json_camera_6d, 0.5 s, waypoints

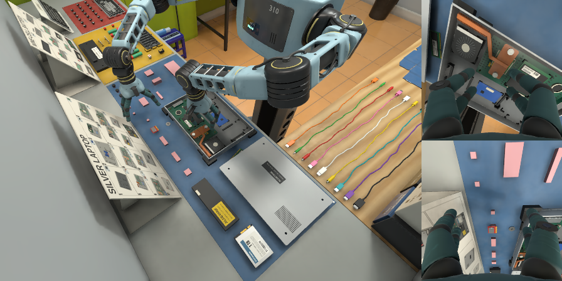R -277 -128 906, 13 65 75, 81 -50 30, 112, tips 19 -66 131, 19 66 131, -19 66 131, -19 -66 131. L -22 -73 858, 19 57 80, -89 -25 38, 56, tips 18 36 131, 19 -36 132, -19 -35 131, -19 35 131. Base. Camera 750, -2 -55 -84
{"right": {"position": [-0.277, -0.128, 0.906], "rotation": [-0.573, -0.567, 0.591, 0.809, -0.504, 0.301], "gripper": 0.112, "thumb": [0.019, -0.066, 0.131], "index": [0.019, 0.066, 0.131], "middle": [-0.019, 0.066, 0.131], "ring": [-0.019, -0.066, 0.131]}, "left": {"position": [-0.022, -0.073, 0.858], "rotation": [-0.418, 0.785, -0.458, -0.889, -0.251, 0.383], "gripper": 0.056, "thumb": [0.018, 0.036, 0.131], "index": [0.019, -0.036, 0.132], "middle": [-0.019, -0.035, 0.131], "ring": [-0.019, 0.035, 0.131]}, "base": [0.000, 0.000, 0.000]}

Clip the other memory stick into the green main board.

{"right": {"position": [-0.277, -0.128, 0.906], "rotation": [-0.573, -0.567, 0.591, 0.809, -0.504, 0.302], "gripper": 0.112, "thumb": [0.019, -0.065, 0.131], "index": [0.019, 0.066, 0.131], "middle": [-0.019, 0.066, 0.131], "ring": [-0.019, -0.067, 0.131]}, "left": {"position": [0.076, -0.010, 0.813], "rotation": [0.289, 0.576, -0.765, -0.924, 0.377, -0.064], "gripper": 0.056, "thumb": [0.018, 0.036, 0.131], "index": [0.019, -0.036, 0.131], "middle": [-0.019, -0.036, 0.131], "ring": [-0.019, 0.035, 0.131]}, "base": [0.000, 0.000, 0.000]}
